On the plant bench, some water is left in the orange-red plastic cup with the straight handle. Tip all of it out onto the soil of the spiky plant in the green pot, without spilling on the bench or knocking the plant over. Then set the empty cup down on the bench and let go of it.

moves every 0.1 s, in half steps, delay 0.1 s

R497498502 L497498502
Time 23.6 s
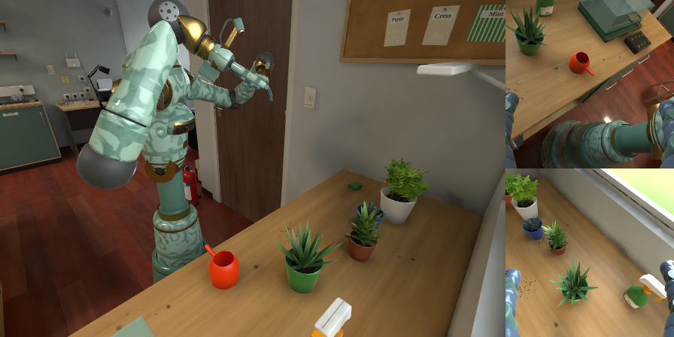C524 R506512369583556501510488401083t500451596i500549597e442540349 L507530470483557419406467497083t500550596i500451597e482547539

Rt500498499i500502499
Rt500491495i500509495
Rt500483489i500517489
Rt500481485i500520485
Rt500485488i500516487
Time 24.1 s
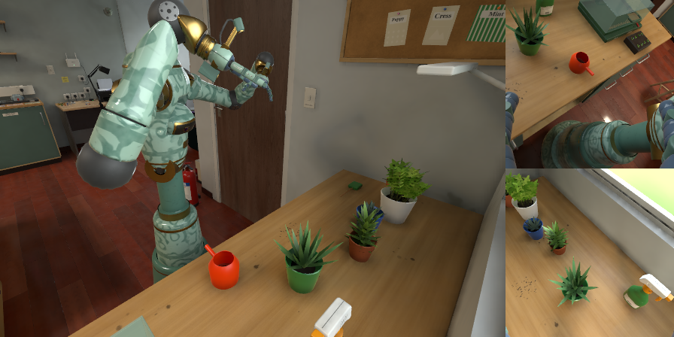C524 R506512369583556501510488401083t500435586i500563588e442540349 L507530470483557419406467497083t500550596i500451597e482547539

hold
hold
hold
R497500500t500498498i500501499
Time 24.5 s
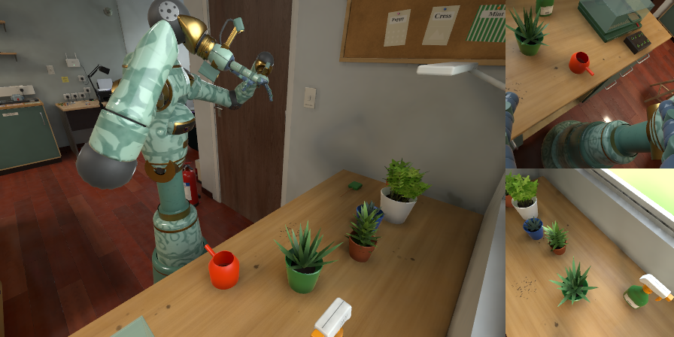C524 R506512369583556501510488401083t500430582i500571581e442540349 L507530470483557419406467497083t500550596i500451597e482547539

R499508498i500501499
R502520496500502500500t500499500i500499501
R507542492501504502500
R509566488501504502500t500501501i500499501
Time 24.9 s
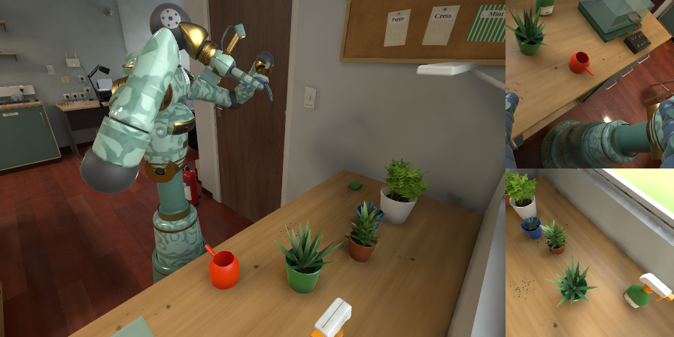C524 R507517368582557501509488401083t500429582i500571582e442546351 L507530470483557419406467497083t500550596i500451597e482547539

R506588488501506502500t500503502i500494505
R501600489502508503500t500502502i500498502
R494604492502508503500t500504503i500493506
R486604498502508503500t500501501i500500499
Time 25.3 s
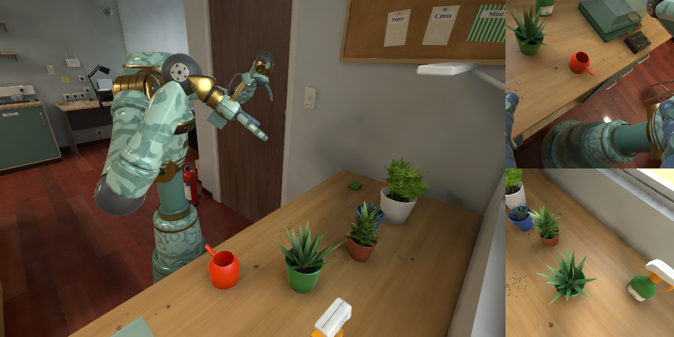C524 R508538365581558498504490401083t500432584i500567585e436564360 L507530470483557419406467497083t500550596i500451597e482547539

R478604504502510503500t500502501i500494504
R473602508502510503500i500501499
R467600513502508503500e434554577 L498500501
R461598518502508503500t500501501i500501499e431546584
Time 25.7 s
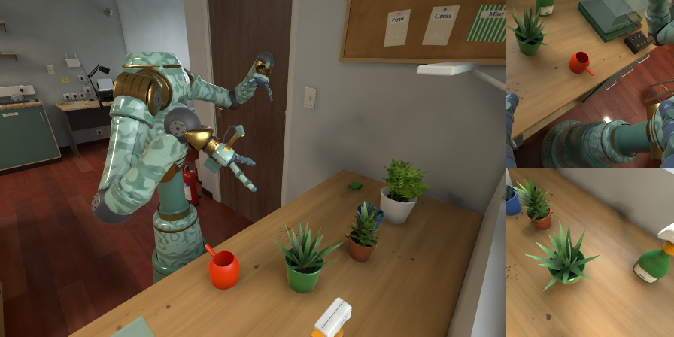C524 R502561366579560493497492400083t500434585i500566586e422578375 L507530470483557419406467497083t500550596i500451597e482547539

R454594523502508503500
R451592525502510503500
R448590528504510502500t500505504i500494505
R447588529504508502500t500501500i500499501
